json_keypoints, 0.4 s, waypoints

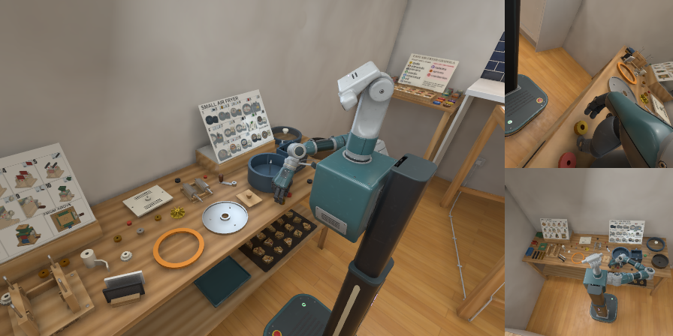R 354 -103 34, 1 0 -100, -17 98 0, 44, tips 15 17 124, 24 76 125, 7 76 125, -10 40 66, -21 39 60. Base. Camera -185 684 815, 57 -61 -55, -71 -71 5
{"arm": {"points": [352.8, -103.1, 154.2, 359.3, -134.4, 34.2, 348.3, -71.3, 34.3], "thumb": [15.2, 17.2, 124.3], "index": [23.6, 76.4, 125.5], "middle": [6.5, 76.2, 125.2], "ring": [-9.7, 40.3, 66.4], "little": [-21.4, 39.1, 59.6]}, "base": [0.0, 0.0, 0.000]}

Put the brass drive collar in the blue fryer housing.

{"arm": {"points": [352.2, -106.8, 134.2, 359.2, -137.3, 14.0, 348.4, -74.0, 14.5], "thumb": [15.2, 17.0, 124.3], "middle": [6.8, 76.0, 125.4], "ring": [-9.7, 40.3, 66.5], "little": [-21.3, 39.1, 60.3]}, "base": [0.2, 0.2, 0.001]}
